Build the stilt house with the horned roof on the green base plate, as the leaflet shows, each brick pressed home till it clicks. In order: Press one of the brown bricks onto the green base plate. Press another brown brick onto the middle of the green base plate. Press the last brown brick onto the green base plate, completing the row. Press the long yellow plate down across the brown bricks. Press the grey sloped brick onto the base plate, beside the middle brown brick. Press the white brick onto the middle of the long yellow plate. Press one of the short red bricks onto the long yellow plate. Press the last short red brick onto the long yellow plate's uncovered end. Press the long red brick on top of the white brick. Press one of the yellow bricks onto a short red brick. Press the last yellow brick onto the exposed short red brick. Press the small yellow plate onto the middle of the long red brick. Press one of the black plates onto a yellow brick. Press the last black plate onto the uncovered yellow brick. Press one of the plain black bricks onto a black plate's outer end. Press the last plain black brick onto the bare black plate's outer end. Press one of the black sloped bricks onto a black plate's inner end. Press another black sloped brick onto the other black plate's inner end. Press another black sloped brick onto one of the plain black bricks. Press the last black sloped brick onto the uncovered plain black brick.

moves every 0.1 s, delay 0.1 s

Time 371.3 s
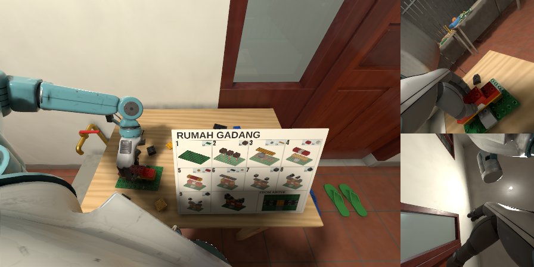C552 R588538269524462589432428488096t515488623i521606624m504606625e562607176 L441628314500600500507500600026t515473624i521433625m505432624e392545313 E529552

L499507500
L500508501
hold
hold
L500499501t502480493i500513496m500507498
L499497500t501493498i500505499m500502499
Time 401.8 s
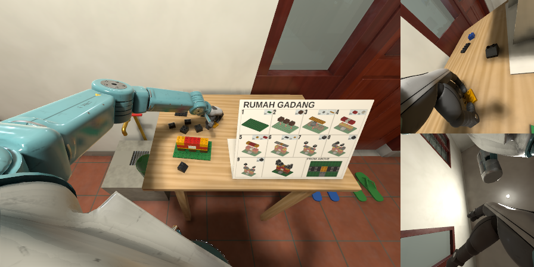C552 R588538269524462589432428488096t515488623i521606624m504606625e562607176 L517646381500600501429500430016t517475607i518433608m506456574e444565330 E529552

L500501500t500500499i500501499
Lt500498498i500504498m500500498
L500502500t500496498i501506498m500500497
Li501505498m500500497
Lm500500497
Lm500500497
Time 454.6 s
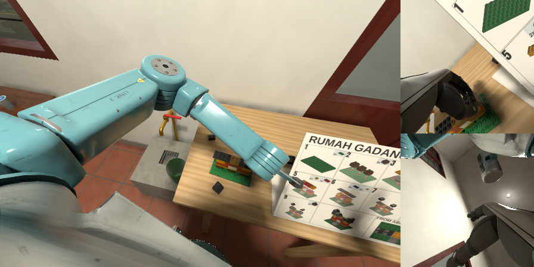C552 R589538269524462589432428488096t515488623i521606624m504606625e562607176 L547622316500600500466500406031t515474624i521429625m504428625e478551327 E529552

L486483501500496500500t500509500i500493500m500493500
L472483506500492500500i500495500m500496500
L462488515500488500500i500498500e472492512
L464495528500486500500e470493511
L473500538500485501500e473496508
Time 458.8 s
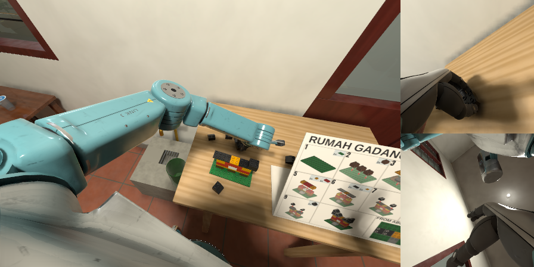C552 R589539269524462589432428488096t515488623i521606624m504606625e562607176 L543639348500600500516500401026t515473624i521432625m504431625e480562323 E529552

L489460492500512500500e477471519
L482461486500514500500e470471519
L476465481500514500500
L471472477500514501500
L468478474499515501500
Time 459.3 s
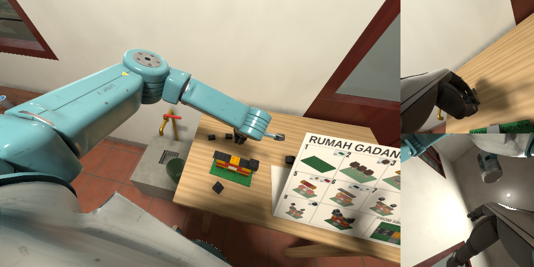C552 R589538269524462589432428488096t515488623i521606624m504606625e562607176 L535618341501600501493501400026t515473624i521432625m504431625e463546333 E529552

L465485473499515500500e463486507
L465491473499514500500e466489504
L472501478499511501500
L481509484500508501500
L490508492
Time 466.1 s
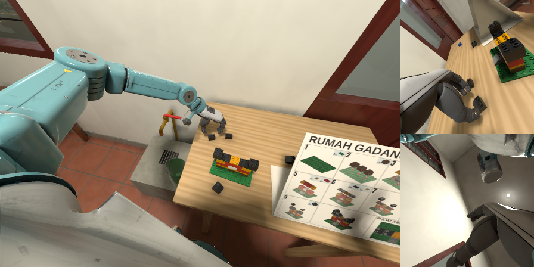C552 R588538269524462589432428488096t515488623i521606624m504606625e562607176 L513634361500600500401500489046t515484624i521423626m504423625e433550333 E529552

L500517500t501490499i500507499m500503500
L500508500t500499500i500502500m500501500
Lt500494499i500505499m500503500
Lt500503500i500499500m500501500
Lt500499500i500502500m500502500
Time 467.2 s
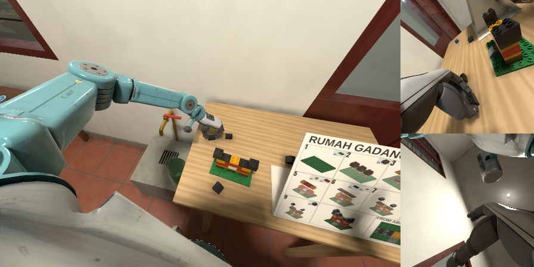C552 R589539269524462589432428488096t515488623i521606624m504606625e562607176 L513642361500600500401500489030t515476624i521432625m504431625e435556333 E529552

Lt501481495i499511497m500506498
Lt502482495i499512497m500507498
hold
hold
L500487500500496500500t502479494i500514496m500507498
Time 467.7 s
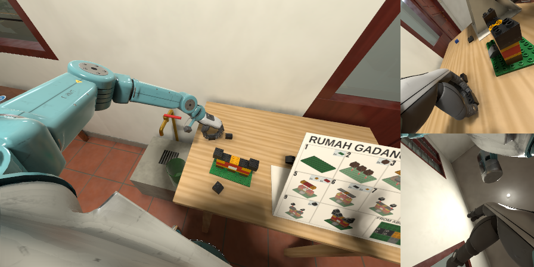C552 R589538269524462589432428488096t515488623i521606624m504606625e562607176 L513642361500600500401500488027t515473624i521432625m504432625e435556333 E529552

L501474499500493500500t502477492i500516495m501508497
L503466497500489500500t502475492i499517495m501509497
L503467494500485500500
L507467489500483500500m500509497e494474501
L510468484499482500500
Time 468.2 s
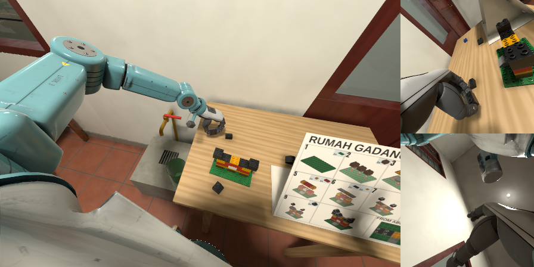C552 R589539269524462589432428488096t515488623i521606624m504606625e562607176 L514628359500600501404500470026t515473624i521433625m504432625e432541334 E529552

L513470481499481500500
L515474477500481500500
L517479474500481500500
L519483472500481500500
L520487470500481500500
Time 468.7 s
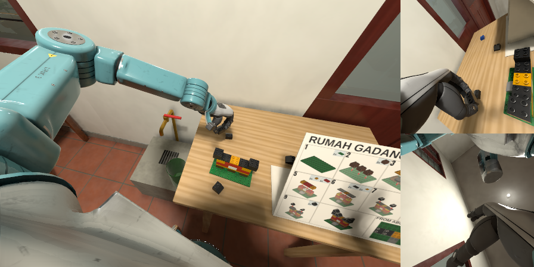C552 R589539269524462589432428488096t515488623i521606624m504606625e562607176 L520615348500600500418500443026t515473624i520433625m504432625e432540335 E529552

L521491468500482500500e533504503
L521495468500482500500e538503502
L520498468500481500500e542506500
L520502467500481500500e545510497
L520505468500482500500e547512493
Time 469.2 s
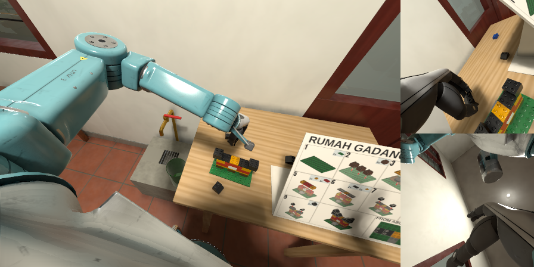C552 R589539269524462589432428488096t515488623i521606624m504606625e562607176 L531610332500600500442500419026t515473624i520433625m504432625e450543336 E529552

L518510473500484500500
L513515479500487500500
L507513488500492500500
L503506495
L501501500500499500500
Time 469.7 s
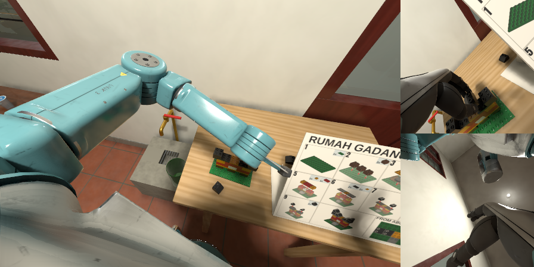C552 R589539269524462589432428488096t515488623i521606624m504606625e562607176 L539615319500600500465500406026t515473624i520433625m504432625e468550331 E529552

L500500500
hold
hold
L500504500500501500500
L500509500
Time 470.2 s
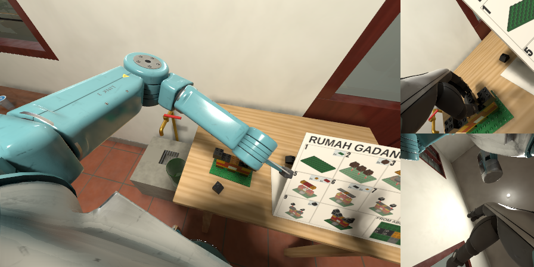C552 R589539269524462589432428488096t515488623i521606624m504606625e562607176 L540616319500600500465500406026t515473624i520433625m504432625e469551331 E529552

L501511500
L501511500
L501508500
L501505500
L501503500
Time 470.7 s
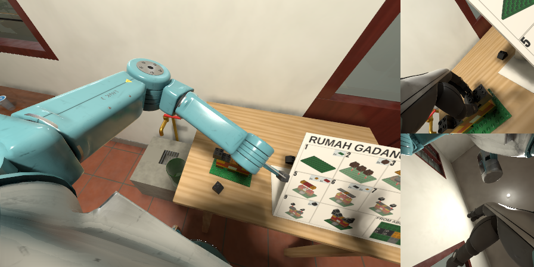C552 R589539269524462589432428488096t515488623i521606624m504606625e562607176 L540621319500600500465500406026t515473624i520433625m504432625e469554330 E529552

hold
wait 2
L500501500
L500503500
L500505500
L500506500
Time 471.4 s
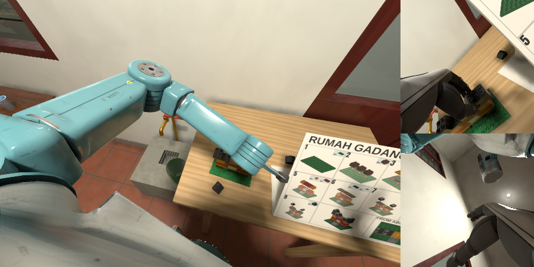C552 R589539269524462589432428488096t515488623i521606624m504606625e562607176 L540622319500600500465500406026t515473624i520433625m504432625e469554330 E529552

L499507500
L499507500
L499507500
L499507500
hold
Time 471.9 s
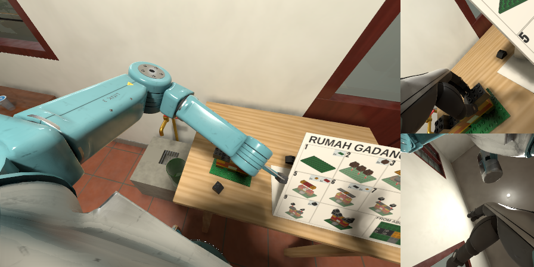C552 R589539269524462589432428488096t515488623i521606624m504606625e562607177 L540623319500600501465501406026t515473624i520433625m504432625e470555330 E529552

hold
L499507500t502473491i500517494m500508498
L499509500i500518494
L499510500
L499510500t503473490m501509497
L499510500499501501500
L499511500
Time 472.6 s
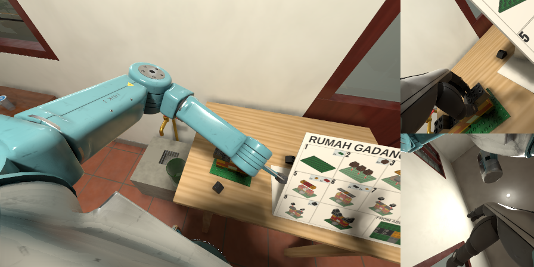C552 R589539269524462589432428488096t515488623i521606624m504606625e562607177 L540623319501600501465501406026t515474624i521433625m504433624e470556330 E529552

hold
hold
L500500500t502483496i500510498m500505499
L499499500t500497500i500502500m500501500
L500500499t500501500i500499500m500500499
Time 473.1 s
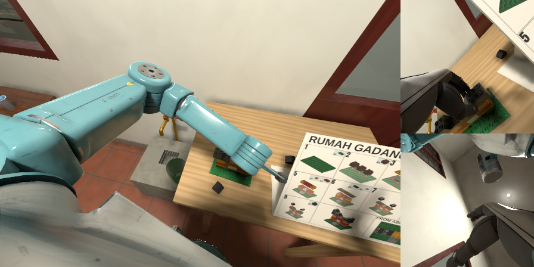C552 R589539269524462589432428488096t515488623i521606624m504606625e562607176 L540623319500600500464500407027t515474624i521433625m504432625e469555330 E529552

L499500499t500501500m500499500
Lt500501500i500498500m500498500
L499498500t500502500i500498500m500498500
L496487500500503500500t500507500i500492500m500493500
L492476500500507500500t500507500m500493500
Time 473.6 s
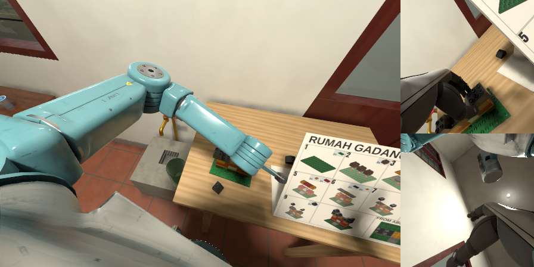C552 R589539269524462589432428488096t515488623i521606624m504606625e562607176 L540622319500600500464500407033t515477624i521430625m504430625e469555330 E529552

L485471501500512500500
L479471503500516500500e466474512
L476473508500519500500i500499500e458472510
L475476513500519500500
L476481520500519500500
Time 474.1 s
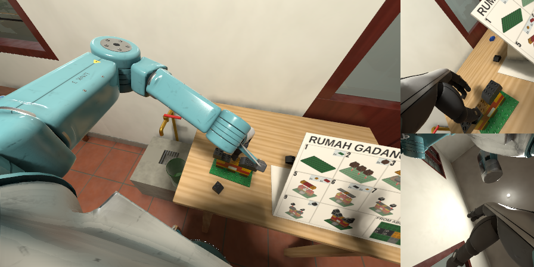C552 R589539269524462589432428488096t515488623i521606624m504606625e562607176 L530607321500600501440501420046t515484624i521423625m504423625e454544335 E529552

L478487526500519500500
L482495531499519501500
L486501534499518501500
L491507535500518500500
L495512535500519500500e489495498
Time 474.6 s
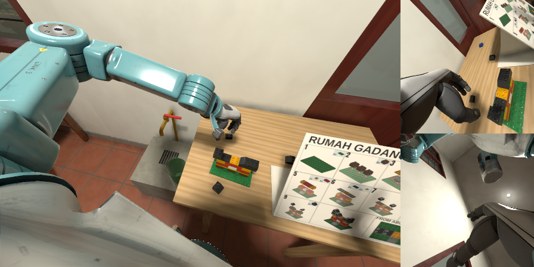C552 R589539269524462589432428488096t515488623i521606624m504606625e562607176 L520603336500600500417499445046t515484624i521423625m504423625e431537334 E529552

L499516534500519500500e500496500
L503518533500519500500
L508520530501519500500
L512522528501519499500
L516524525501519500500
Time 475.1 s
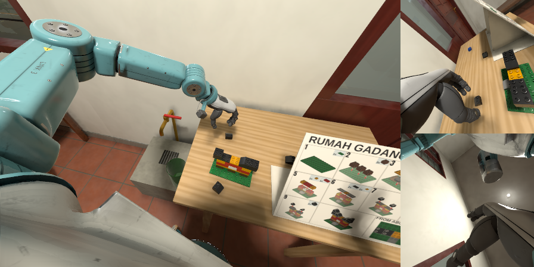C552 R589539269524462589432428488096t515488623i521606624m504606625e562607176 L522614355500600500402499480046t515484624i521423625m504423625e434539335 E529552

L520524521501519500500
L523524515501519500500
L522521510500517499500
L514513505500510499500
hold
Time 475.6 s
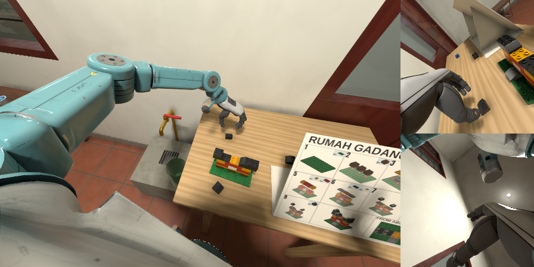C552 R589539269524462589432428488096t515488623i521606624m504606625e562607176 L533625362500600499400500509046t515484624i521423625m504423625e450553334 E529552

hold
hold
hold
hold
L500514500
L500528500
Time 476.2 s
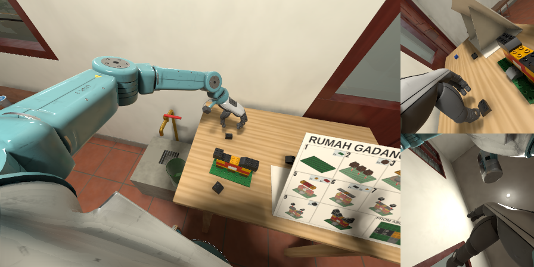C552 R589539269524462589432428488096t515488623i521606624m504606625e562607176 L533625362500600500400500509046t515484624i521423625m504423625e450553334 E529552

L500534500
L500531500t500497500i500502500m500502500
L500525500i500501500m500500501
L500517500t500491499i500505499m500502500e507507497
L500509500t500500501i501500500m500499500e504501499
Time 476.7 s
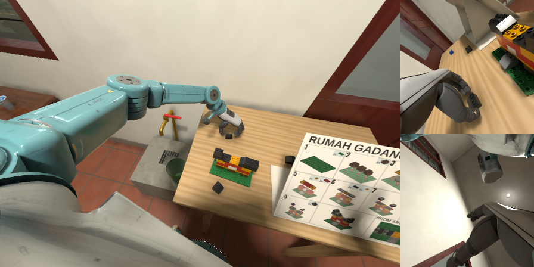C552 R589539269524462589432428488096t515488623i521606624m504606625e562607176 L533641362500600500400500509043t515481624i521424625m504424625e456564330 E529552

Lt500494500i500504500m500503500e501500500
Lt500502500i500500501m500502500
Lt500496499i500502500
Lt500491498i500506499m500503499
Lt500497500i500505500m500505500
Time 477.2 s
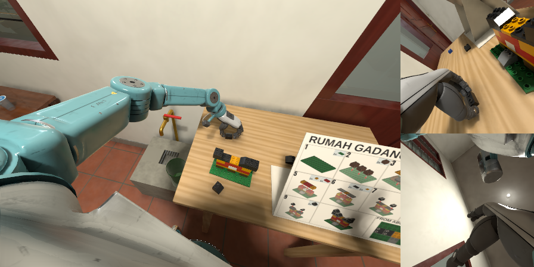C552 R589538269524462589432428488096t515488623i521606624m504606625e562607176 L533642362500600500400500509036t515478624i521427625m504426625e456564330 E529552

Lt500499501
Lt500505501i500498500m500504500
Lt500498500i500502500m500499500
Lt501489497i500507498m500501499
Lt502481495i499513497m500505498
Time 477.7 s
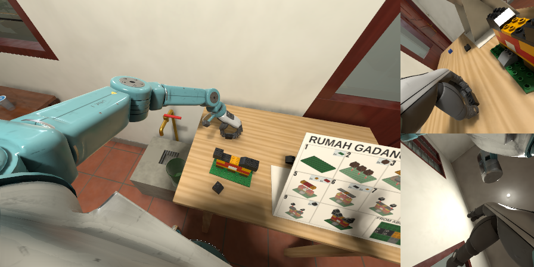C552 R589539269524462589432428488096t515488623i521606624m504606625e562607176 L533642362500600500400500509031t515476624i521430625m504431625e456564330 E529552

Lt502482495i499512497
Li499512497m500506499
hold
Li500512497
hold
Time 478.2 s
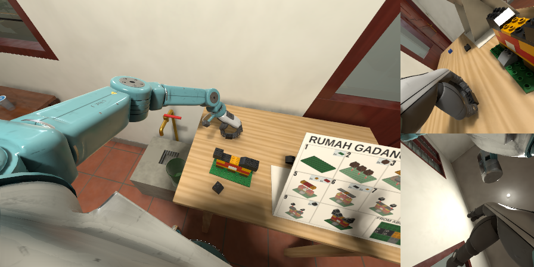C552 R589539269524462589432428488096t515488623i521606624m504606625e562607176 L533642362500600500400500509027t515473624i521432625m504431625e456564330 E529552

L500498500t502480494i500514496m500507498
L500489500500503500500t502475492i499517495m500508497
L500480500500507500500
L500478498500513500500t502473491i499518494m501509497
L500479497500517500500
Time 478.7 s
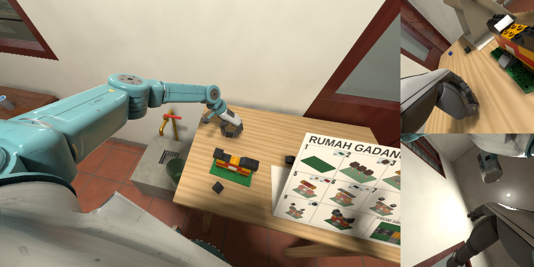C552 R589538269524462589432428488096t515488623i521606624m504606625e562607176 L533636362500600500401500516026t515473624i521432625m504432625e456561331 E529552

L499481496500518500500
L498481494500519500500
L498482492500519500500
L498482491500519501500
L498483490500519501500
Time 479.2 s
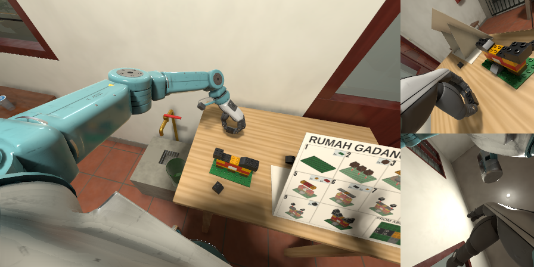C552 R589539269524462589432428488096t515488623i521606624m504606625e562607176 L532627359501600500411500545026t515473624i521433625m504432625e458558332 E529552

L497484489500518500500
L496485488499518500500e506490501
L496486486499519500500
L497487486500519500500
L496488485500519501500
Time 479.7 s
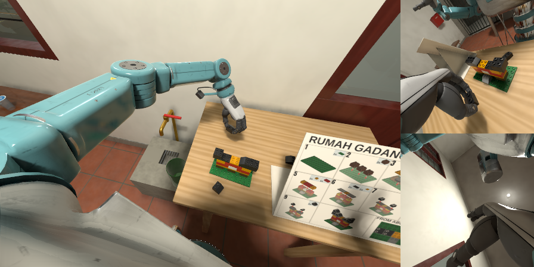C552 R589539269524462589432428488096t515488623i521606624m504606625e562607176 L530618352501600500434501576026t515473624i521433625m504432625e462553332 E529552

L496488484500518501500
L496489484500518500500
L495491483500519500500
L495492483500519500500
L496492482500519500500e504493500
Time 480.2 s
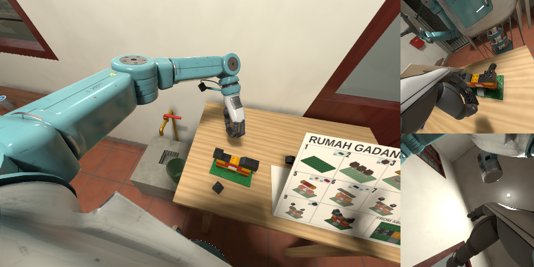C552 R589539269524462589432428488096t515488623i521606624m504606625e562607176 L528612344500600501464500593026t515473624i521433625m504432625e463551333 E529552

L496493482499519501500e506493499
L495495481499518501500e504495500
L495497481500518500500
L495498481500519500500
L495500481500519500500t504473491m500509497
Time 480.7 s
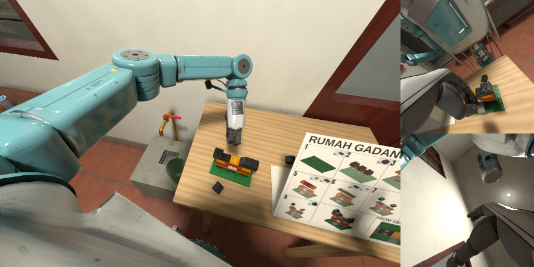C552 R589539269524462589432428488096t515488623i521606624m504606625e562607176 L525609335501600500494500600026t515473624i521433625m504432625e465548333 E529552

L495504482500519500500
L495508484500518501500
L497513488499516501500
L499516492499514500500
L499512497500508500500
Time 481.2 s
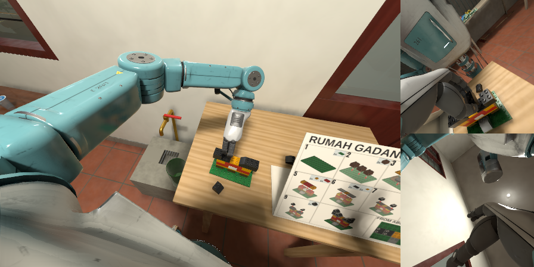C552 R589538269524462589432428488096t515488623i521606624m504606625e562607176 L523613326500600500530500595026t515473624i521432625m504432625e469551331 E529552

hold
L500500500500500500500
hold
L500501500
L500505500500501500500
L501509499
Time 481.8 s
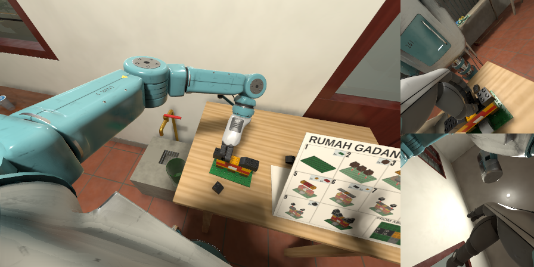C552 R589538269524462589432428488096t515488623i521606624m504606625e562607176 L523616325500600500535500594026t515473624i521432625m504432625e470552331 E529552

L501511499e503502498
L500511500
L499508500
L499505500
hold
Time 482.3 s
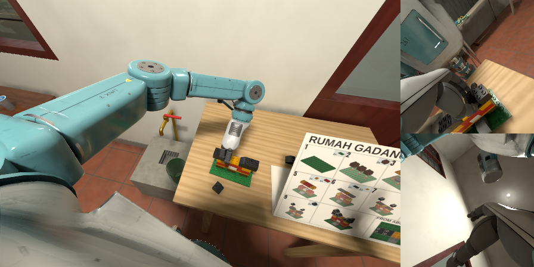C552 R589539269524462589432428488096t515488623i521606624m504606625e562607176 L523621325500600500536500593026t515473624i521432625m504432625e471554330 E529552

hold
L500500500
hold
L500501500
L500503500
L500505500
L500507500
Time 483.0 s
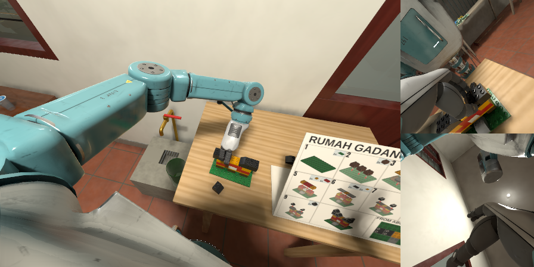C552 R589539269524462589432428488096t515488623i521606624m504606625e562607176 L523622325500600500536500593026t516473624i521432625m504432625e471554330 E529552

L500508500
L500509500
L500508500
L500508500
L500509500
L500510500t502473491i499518495
hold
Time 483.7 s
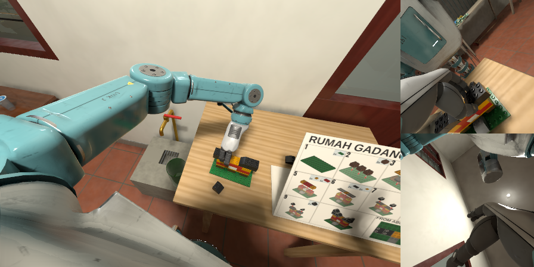C552 R589539269524462589432428488096t515488623i521606624m504606625e562607177 L523623326500600500536500593026t516473624i521433625m504432624e472555330 E529552

hold
L500499500t501486496i500509498m500504499
Lt500501500i500501500m500501500
L500500500i500499500m500499500
Lt500501500i500499500m500499500
Lt500501500i500498500m500498500
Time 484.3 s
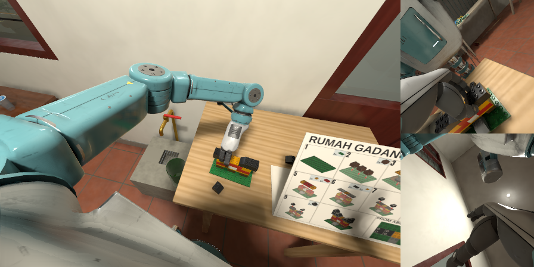C552 R589538269524462589432428488096t515488623i521606624m504606625e562607176 L523622325500600500536500593030t516476624i521431625m504430625e471555329 E529552

L500498500t500502500i500497500m500497500
L499490500t500509500i500492500m500492500
L499481500t500508500m500494500
L496478500i500496500
L493480500500499500500t500502500
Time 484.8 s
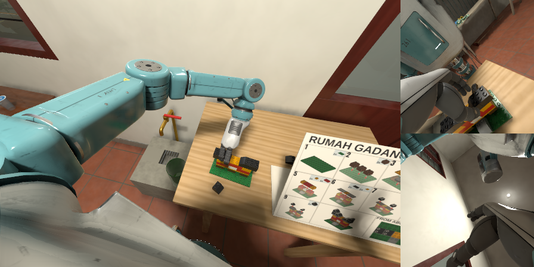C552 R589538269524462589432428488096t515488623i521606624m504606625e562607176 L523617325500600500536500593045t516483624i521423625m504423625e470553330 E529552

L494488500
hold
hold
hold
hold
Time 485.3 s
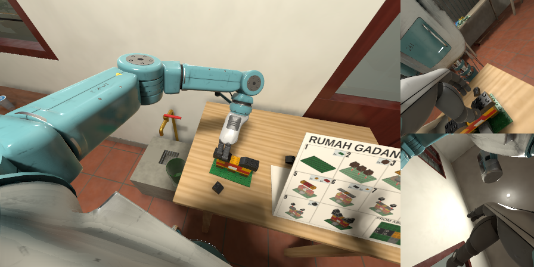C552 R589539269524462589432428488096t515488623i521606624m504606625e562607176 L521613325500600500535500594046t515484624i521423625m504423625e467551332 E529552

B503495500
B509486500
B516476500
B521467500
B526459500
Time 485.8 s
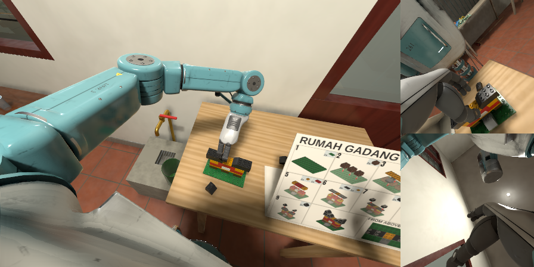C552 R589538269524462589432428488096t515488623i521606624m504606625e560607176 L521613325500600500535500594046t515484624i521423625m504423625e465551332 E529552

B529453500
B532449500
B534447500
B534446500
L500500500 B533448500
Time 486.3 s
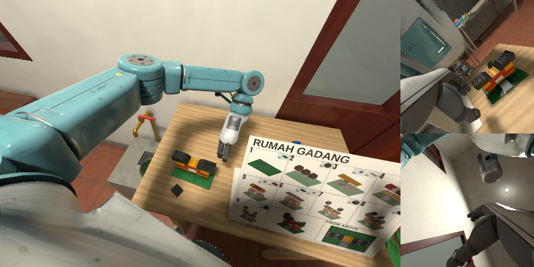C552 R589539269524462589432428488096t515488623i521606624m504606625e562607176 L521613325500600500535500594046t515484624i521423625m504423625e467551332 E529552

B531451500
B527457500
B523464500
B518472500
B512480500
